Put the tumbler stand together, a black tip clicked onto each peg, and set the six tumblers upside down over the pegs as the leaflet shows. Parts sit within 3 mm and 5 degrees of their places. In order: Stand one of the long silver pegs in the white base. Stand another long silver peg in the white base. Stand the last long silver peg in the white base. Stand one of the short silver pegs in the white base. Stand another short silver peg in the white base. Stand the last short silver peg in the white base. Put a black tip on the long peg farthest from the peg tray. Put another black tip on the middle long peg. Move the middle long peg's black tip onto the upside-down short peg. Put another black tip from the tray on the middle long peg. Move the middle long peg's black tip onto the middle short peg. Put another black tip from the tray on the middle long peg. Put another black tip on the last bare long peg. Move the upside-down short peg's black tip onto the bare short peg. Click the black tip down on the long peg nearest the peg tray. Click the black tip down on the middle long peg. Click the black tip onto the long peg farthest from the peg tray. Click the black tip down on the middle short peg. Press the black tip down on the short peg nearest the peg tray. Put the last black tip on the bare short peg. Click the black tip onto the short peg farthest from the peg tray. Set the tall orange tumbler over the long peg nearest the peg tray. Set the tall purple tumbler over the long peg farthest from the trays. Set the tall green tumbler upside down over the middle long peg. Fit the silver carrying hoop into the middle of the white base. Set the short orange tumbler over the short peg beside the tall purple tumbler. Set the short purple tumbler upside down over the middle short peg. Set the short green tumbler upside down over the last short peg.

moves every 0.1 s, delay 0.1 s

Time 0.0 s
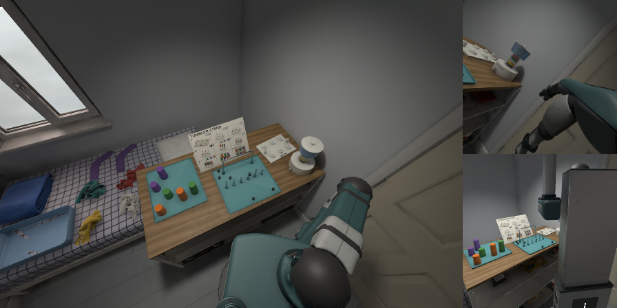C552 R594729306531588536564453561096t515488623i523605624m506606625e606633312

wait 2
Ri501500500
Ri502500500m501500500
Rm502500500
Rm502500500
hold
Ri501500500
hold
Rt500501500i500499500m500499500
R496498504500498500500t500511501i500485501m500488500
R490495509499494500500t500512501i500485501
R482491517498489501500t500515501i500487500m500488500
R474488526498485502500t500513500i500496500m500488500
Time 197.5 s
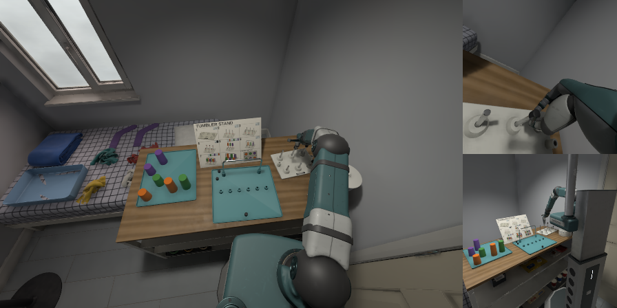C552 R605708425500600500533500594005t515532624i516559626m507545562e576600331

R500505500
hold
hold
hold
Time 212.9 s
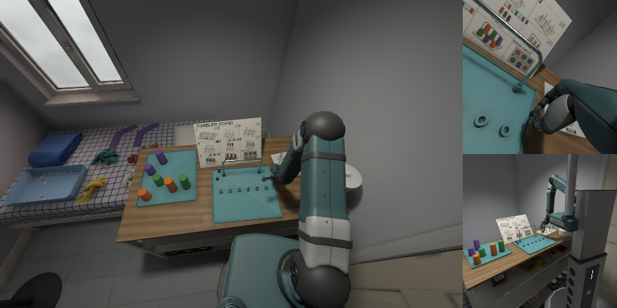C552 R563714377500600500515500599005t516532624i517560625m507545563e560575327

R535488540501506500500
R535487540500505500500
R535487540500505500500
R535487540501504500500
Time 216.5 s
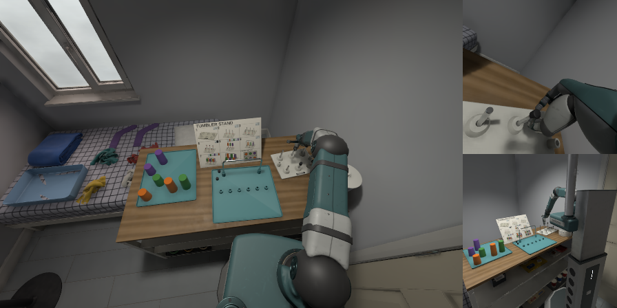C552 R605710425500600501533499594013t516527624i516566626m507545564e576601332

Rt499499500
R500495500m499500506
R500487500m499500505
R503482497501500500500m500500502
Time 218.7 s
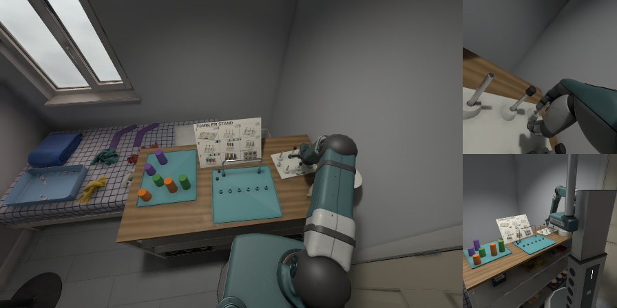C552 R610715414510597524536474590016t515525624i516568626m506544574e580599330

R465492468498494498500
R460492465497493498500
R458492465497492498500
R456493466496492498500
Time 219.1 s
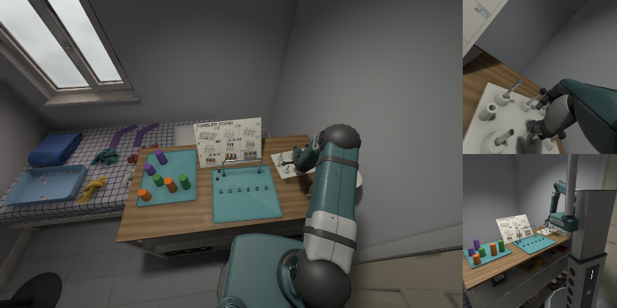C552 R595711400511597522527476593016t515525624i516568626m506544574e575587328

R454495468496490498500
R452497472496489498500
R450499475496488497500
R448501478496487497500
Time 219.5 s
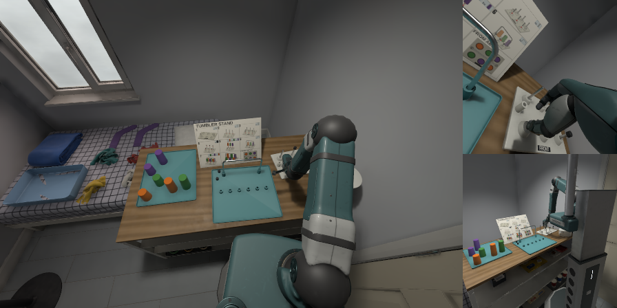C552 R576709387512597519512480597016t515525624i516568626m506544574e567578327

R446503480496486497500
R445504482496485497500
R445505484496484497500
R444505486496483496500
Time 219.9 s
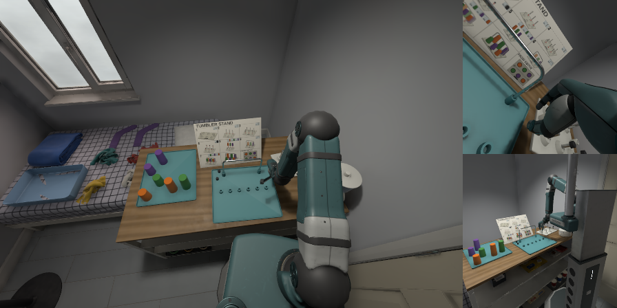C552 R554710378513598516490485598016t515525624i516568626m506544574e555576328

R443506488497483496500
R442507491497483497500
R442508495497483497500
R443509496498483496500
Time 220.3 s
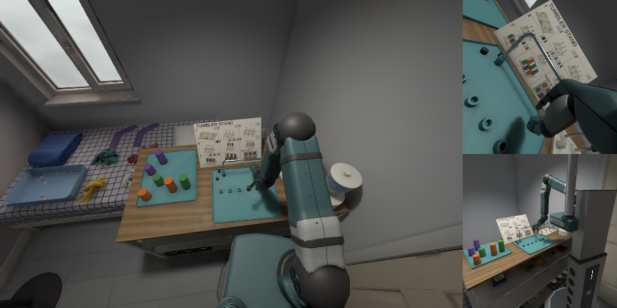C552 R531713374515598515465491593016t515525624i516568626m506544574e540576328

R443510496498483497500
R442511496498484497500
R442512497499484497500
R443512500499485497500
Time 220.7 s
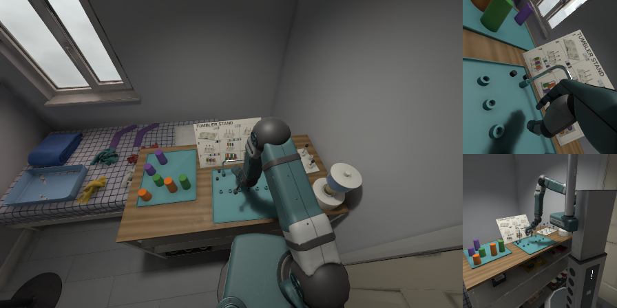C552 R508717373517597517443496582016t515525624i516568626m506544574e526579327

R445513504499487497500
R448512509499489498500
R453511513500491498500
R464509512500493499500
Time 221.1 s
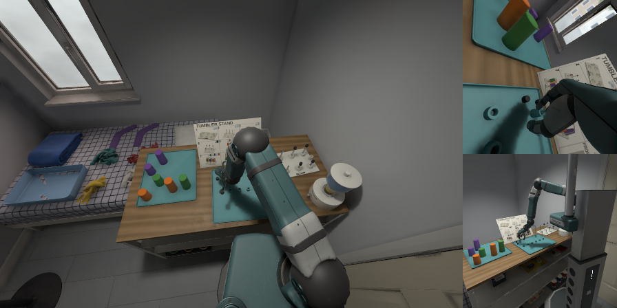C552 R484724377518597519427500569016t515525624i516568626m506544574e511588324

R476506508500496500500
R486502505500498500500
R493501503
hold
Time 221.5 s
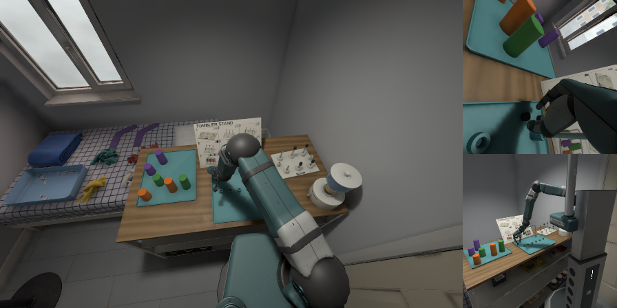C552 R477725380518596519425501566016t515525624i516568626m506544574e508592324

hold
hold
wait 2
R501508500
R502516501501500500500
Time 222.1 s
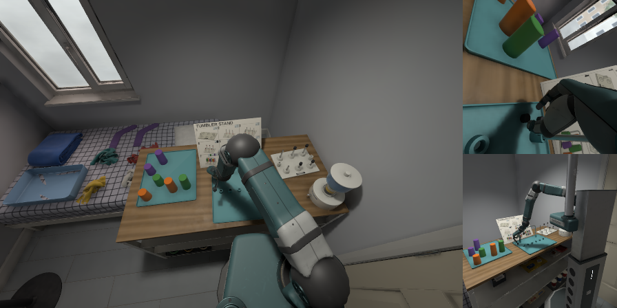C552 R476726380518596519425501566016t515525624i516568626m506544574e508592324

R503519502
R503515502
R502510501
R501506501
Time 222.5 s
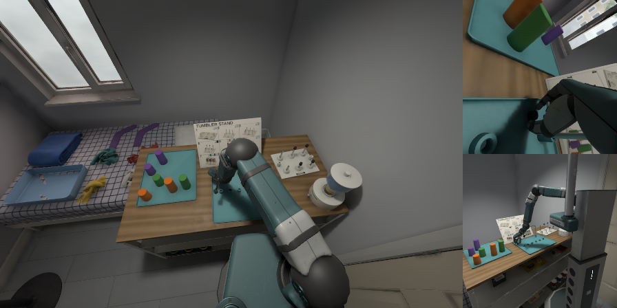C552 R477733380518596520425501566016t515525624i516568626m506544574e508599326

R501503501
hold
hold
hold
Rt500505500i500494500
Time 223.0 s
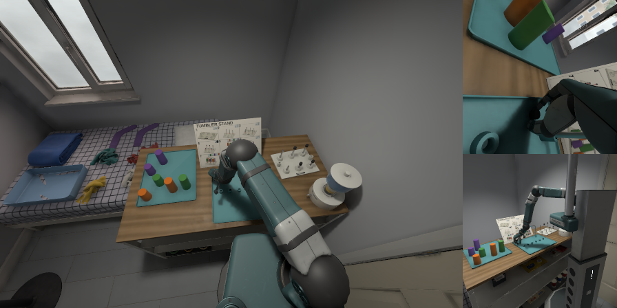C552 R478734381518596520425500566016t515525624i516568626m506544574e508600326

hold
Ri500494500
Rt500504500i500494500
Rt500504500i500494500
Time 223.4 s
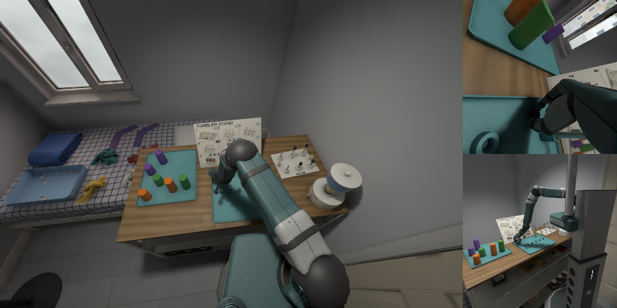C552 R478734381518596520425500566008t515530624i516563626m506544574e508600326

Rt500499500i500498499
Rt500504499i501495498m500500499
Rt501508498i502491497m500500497
R503495498500501500500t501510497
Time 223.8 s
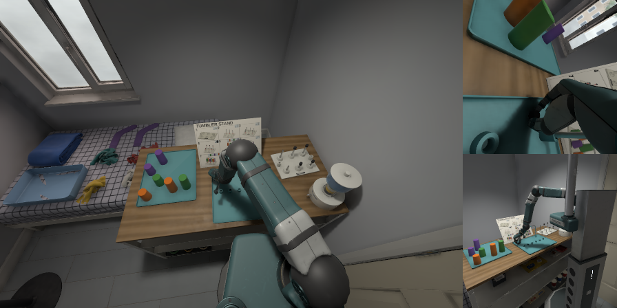C552 R478734381518596520425500566007t515530625i516560625m506544574e508600326

R507487495t501510497i501491497m500500497
R516479490500502500500m500500497
R528474483500504500500m500500497
R538472479500505500500m500500497
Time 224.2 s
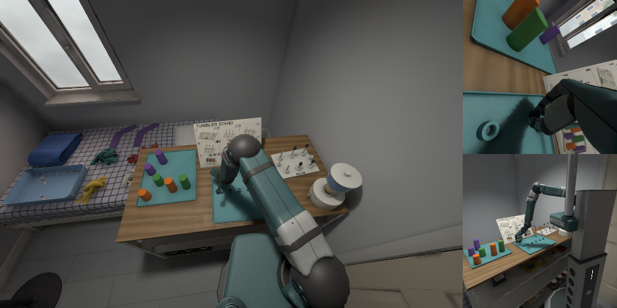C552 R484726376518596520427500568005t516531624i516560625m506544569e511590325

R543472479500506500500
R546474484499508500500m500500497
R550475490499509500500
R552478497500511500500
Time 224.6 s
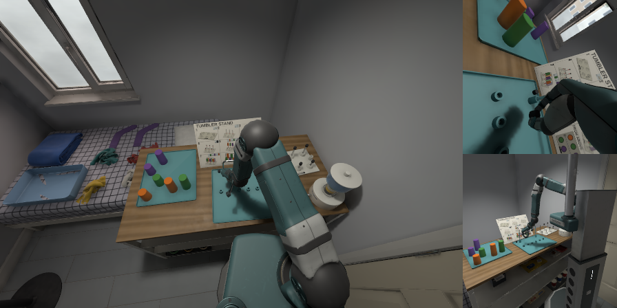C552 R500716370520596518434500575005t516531624i516560625m506544566e518579324

R554480504500512500500m500500497
R555482509499512499500
R555483512499512499500
R555484512500513500500
